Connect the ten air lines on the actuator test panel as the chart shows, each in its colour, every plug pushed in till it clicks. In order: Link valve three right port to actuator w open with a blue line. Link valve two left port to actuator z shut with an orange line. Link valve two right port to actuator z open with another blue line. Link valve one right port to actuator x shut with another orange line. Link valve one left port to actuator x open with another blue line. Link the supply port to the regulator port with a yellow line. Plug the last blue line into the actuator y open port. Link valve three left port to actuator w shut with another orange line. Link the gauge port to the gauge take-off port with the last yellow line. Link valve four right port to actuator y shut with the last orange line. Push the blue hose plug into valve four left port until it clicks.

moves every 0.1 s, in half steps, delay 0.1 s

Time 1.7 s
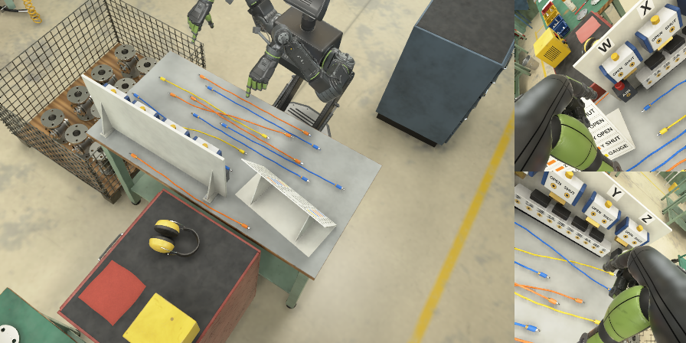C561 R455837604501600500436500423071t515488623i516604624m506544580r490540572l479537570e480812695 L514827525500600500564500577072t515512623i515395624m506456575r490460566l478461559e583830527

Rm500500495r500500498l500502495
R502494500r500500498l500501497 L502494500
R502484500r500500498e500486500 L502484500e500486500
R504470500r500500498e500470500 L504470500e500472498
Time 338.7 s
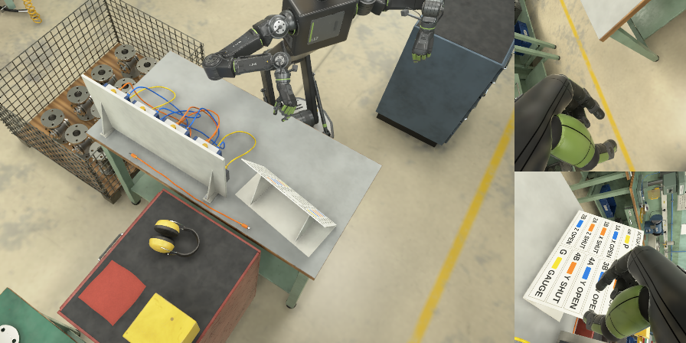C561 R538865519459582460570500429017t515524624i515570625m507543574r490540566l478539560e469848567 L690850592533592520535469588018t515476624i515430625m506456574r490460566l479461559e713836659

B501502499
B505507496
B511514492
B518522487
B524529483
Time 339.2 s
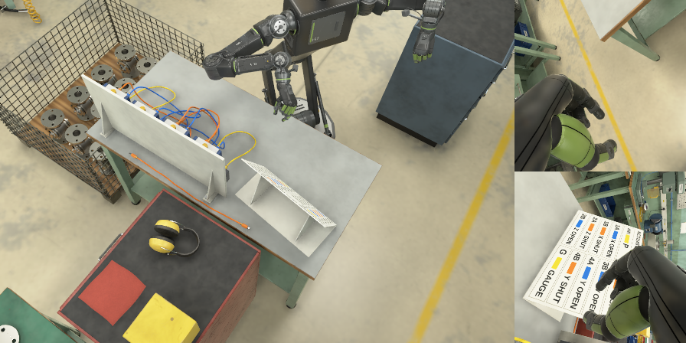C561 R539865519459582460569499428017t515524624i515570625m507543574r490540566l478539560e472848568 L691849590534592519536469588018t515476624i515430625m506456574r490460566l479461559e716836657

B529535480
B533541477
B537545474
B540548471
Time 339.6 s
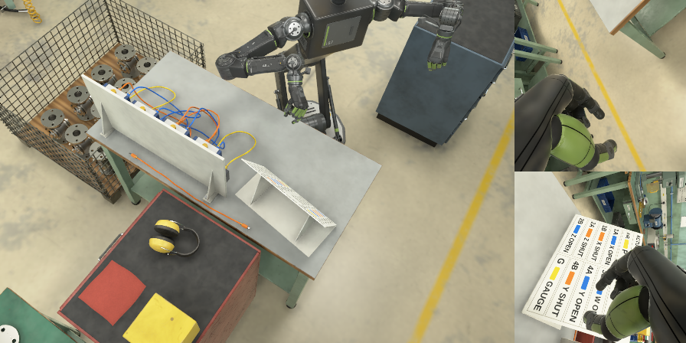C561 R550865516457582463565500424017t515524624i515570625m507543574r490540566l478539560e486848568 L707850578534592517541469586018t515476624i515430625m506456574r490460566l479461559e735836644

B543551469
B544553469
B545554468
B544553469
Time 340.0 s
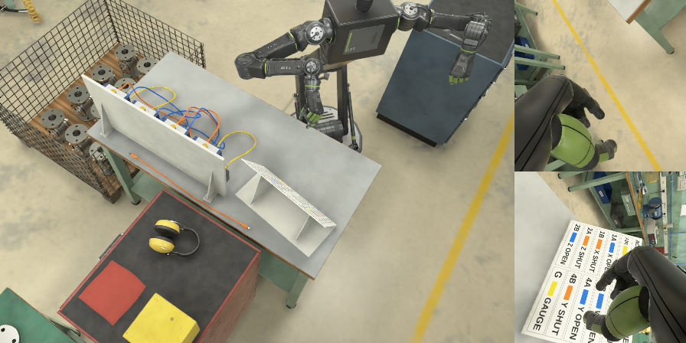C561 R566865510454582467558500419017t515524624i515570625m507543574r490540566l478539560e506848569 L727850558536592514548469582018t515476624i515430625m506456574r490460566l479461559e761836621

B543552469
B540549471
B538545473
B534541476
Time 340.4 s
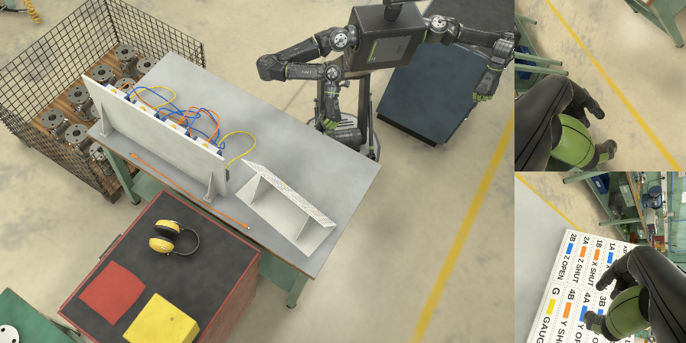C561 R582865503450582471550500413017t515524624i515570625m507543574r490540566l478539560e527848568 L747850536536592511556469577018t515476624i515430625m506456574r490460566l479461559e785836596

B529535480
B524529483
B518523487
B512516491
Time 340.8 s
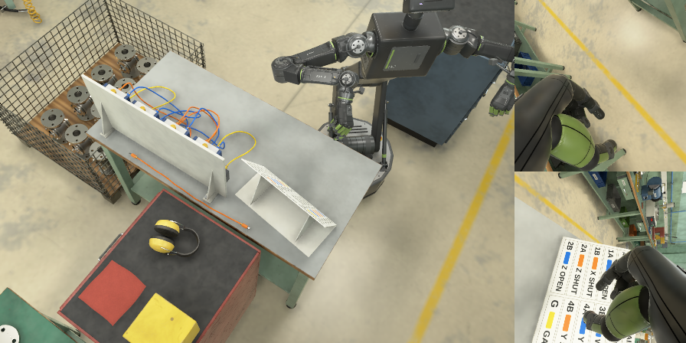C561 R592865497449582475545500410017t515524624i515570625m507543574r490540566l478539560e541848565 L759850519537592509560469573018t515476624i515430625m506456574r490460566l479461559e801836577

B506508495
B502503497
B501503496
B503506492
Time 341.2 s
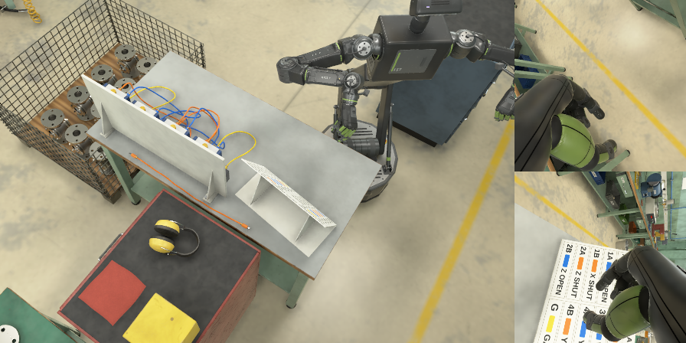C561 R595865496448582475543500410017t515524624i515570625m507543574r490540566l478539560e545847565 L762850515537592508562469572018t515476624i515430625m506456574r490460566l479461559e806836571

B505511487
B507515483
B508518479
B510521475
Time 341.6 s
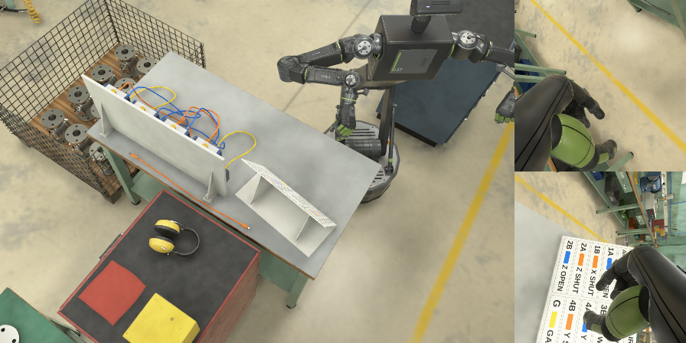C561 R595865498448582477540500408017t515524624i515570625m507543574r490540566l478539560e549848567 L762850511538592506564469570018t515476624i515430625m506456574r490460566l479461559e809836565

B512524471
B513528466
B514531462
B516534459
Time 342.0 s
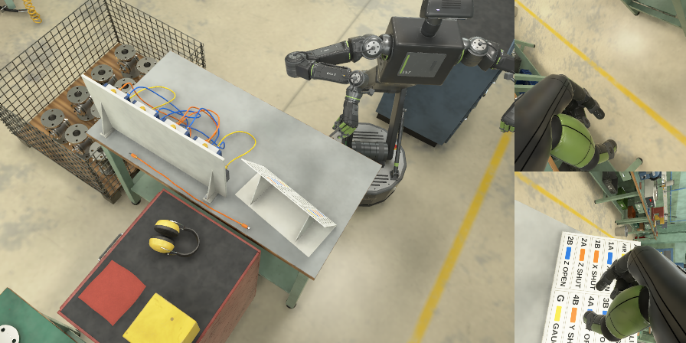C561 R597865501446582482532500405017t515524624i515570625m507543574r490540566l478539560e557848574 L765850499538592503570469564018t515476624i515430625m506456574r490460566l479461559e816836549

B518537456
B520540452
B522543447
B523545444
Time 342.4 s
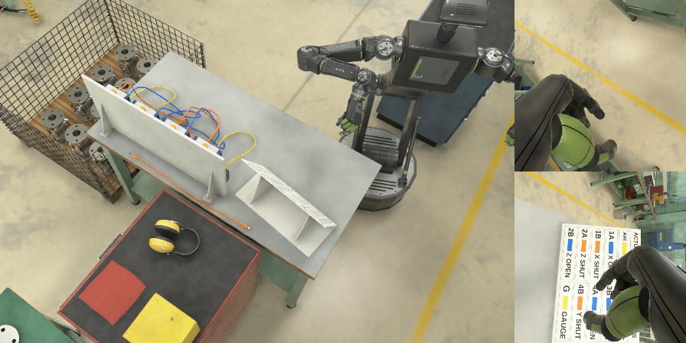C561 R600865505444582489519500402017t515524624i515570625m507543574r490540566l478539560e570848583 L767850481538592498578469554018t515476624i515430625m506456574r490460566l479461559e824836524

B524548441
B525549439
B527552436
B528554433
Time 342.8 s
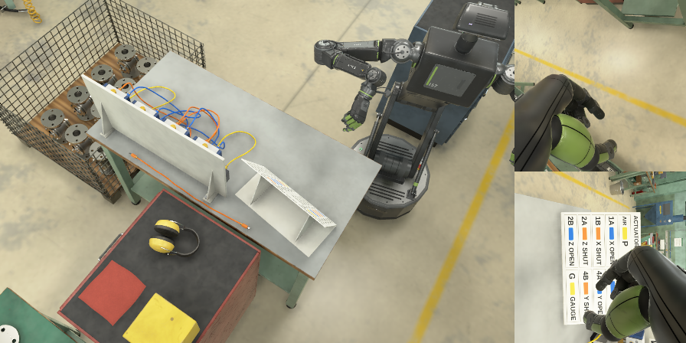C561 R605865510443582499501500400017t515524624i515570625m507543574r490540566l478539560e590848592 L765850457537592491586469540018t515476624i515430625m506456574r490460566l479461559e829836490

B529557430
B530559428
B531560426
B532561425
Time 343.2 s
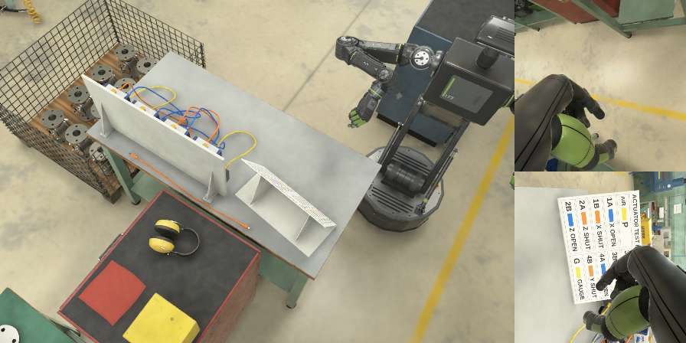C561 R613865515444582511481500402017t515524624i515570625m507543574r490540566l478539560e614848598 L758850430535592484593469521018t515476624i515430625m506456574r490460566l479461559e827836449

B533563422
B534565420
B535565419
B535566419
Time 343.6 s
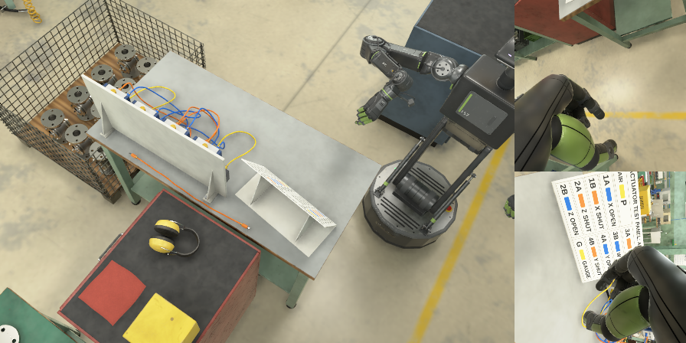C561 R622865518448582524458500409017t515524624i515570625m507543574r490540566l478539560e643848599 L744850402530592476595469499018t515476624i515430625m506456574r490460566l479461559e815836404

B535567417
B536568415
B536567416
B536567417
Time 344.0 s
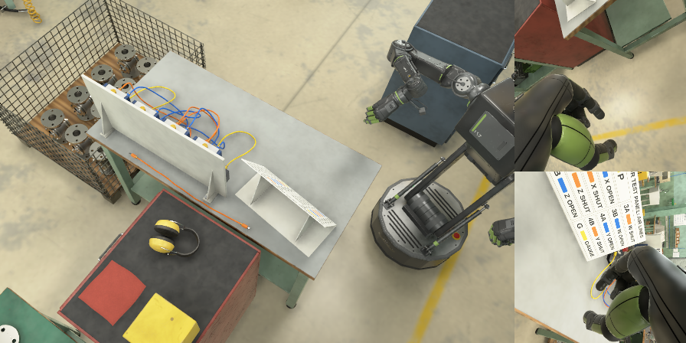C561 R632865519455582536437500422017t515524624i515570625m507543574r490540566l478539560e672848592 L722850376523592470592469476018t515476624i515430625m506456574r490460566l479461559e791836361

B537568415
B537569415
B536568416
B535567417
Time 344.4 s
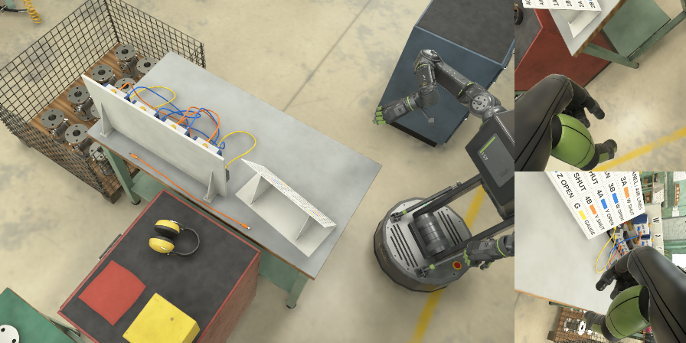C561 R642865517466582546420500440017t515524624i515570625m507543574r490540566l478539560e699848578 L693850357515592465583469453018t515476624i515430625m506456574r490460566l479461559e757836325

B535566418
B535565419
B535565419
B533564421
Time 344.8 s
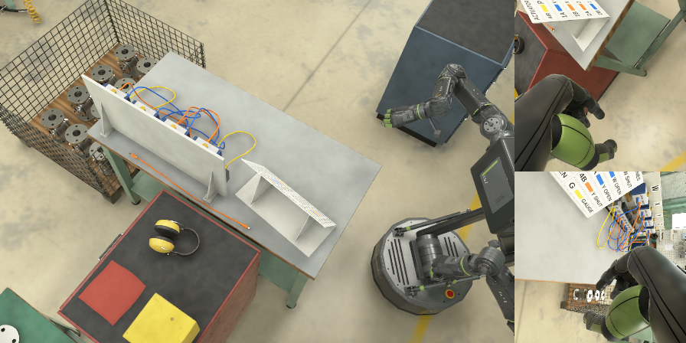C561 R652865513478582553408500462017t515524624i515570625m507543574r490540566l478539560e722848558 L662850345506592462569469435018t515476624i515430625m506456574r490460566l479461559e715836299

B532562424
B532561425
B531560426
B530557429
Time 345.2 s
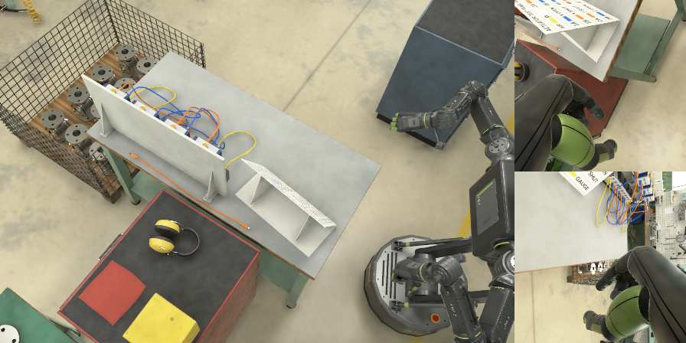C561 R659865507491582557401500484017t515524624i515570625m507543574r490540566l478539560e738848535 L630850341497592462552469420018t515476624i515430625m506456574r490460566l479461559e672836284

B528555432
B527553435
B526551438
B525548441
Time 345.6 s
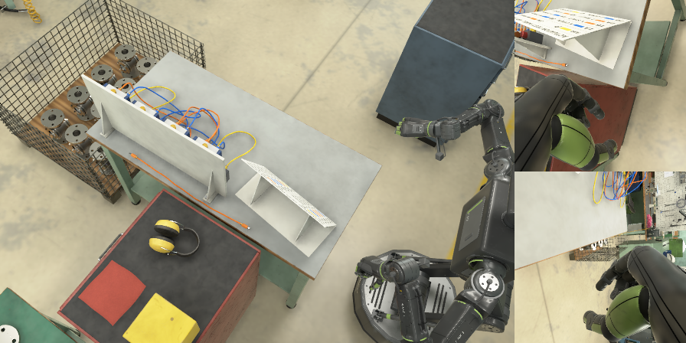C561 R664865501503582557400500505017t515524624i515570625m507543574r490540566l478539560e748848512 L602850345489592463534469411018t515476624i515430625m506456574r490460566l479461559e631836280

B523546443
B522544446
B520542449
B519538454
